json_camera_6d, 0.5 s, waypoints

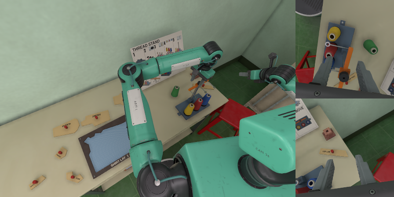R 579 -147 859, -15 -19 97, 98 -11 14, 41. L 273 -91 813, -5 55 83, -57 -70 43, 46. Base. Camera 913, 5 -55 -83
{"right": {"position": [0.579, -0.147, 0.859], "rotation": [-0.078, -0.977, -0.200, 0.985, -0.106, 0.136], "gripper": 0.041}, "left": {"position": [0.273, -0.091, 0.813], "rotation": [-0.818, 0.458, -0.349, -0.574, -0.698, 0.429], "gripper": 0.046}, "base": [0.000, 0.000, 0.000]}

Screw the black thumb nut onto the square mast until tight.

{"right": {"position": [0.580, -0.147, 0.859], "rotation": [-0.077, -0.977, -0.200, 0.985, -0.106, 0.135], "gripper": 0.041}, "left": {"position": [0.211, -0.046, 0.771], "rotation": [-0.817, 0.455, -0.355, -0.575, -0.695, 0.432], "gripper": 0.046}, "base": [0.000, 0.000, 0.000]}
